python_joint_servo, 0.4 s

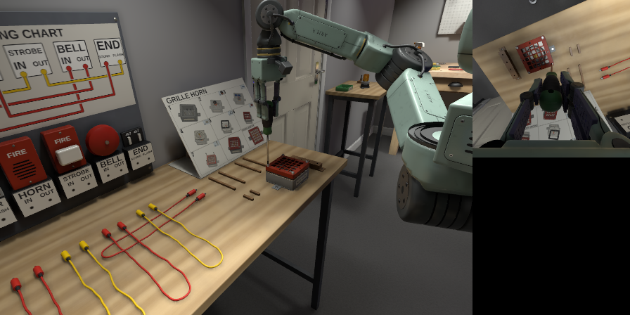R joints 57 113 -65 95 -62 110 -123, 670 -28 234, 0 1 -100, 14 99 1, 31. Torso joints 614. Base. Camera 130 483 449, 73 -52 -44, -60 -80 -6
arm.servo_j([1.002, 1.973, -1.128, 1.666, -1.086, 1.928, -2.152])
arm.gripper.move(0.031)
torso.move(0.614)
base.move(0.000, 0.000, 0.000)

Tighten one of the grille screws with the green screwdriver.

arm.servo_j([1.052, 2.075, -1.207, 1.681, -1.008, 1.832, -1.242])
arm.gripper.move(0.022)
